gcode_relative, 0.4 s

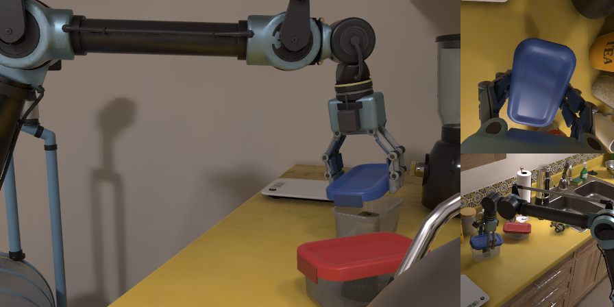R 557 716 100, 4 17 -99, 87 49 12, 96. Camera 1247 146 304, -90 40 -17, 40 91 -1

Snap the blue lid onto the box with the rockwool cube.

G91 G1 X0.0 Y-0.6 Z-6.9 A0.1 B0.3 C0.0 S86.7
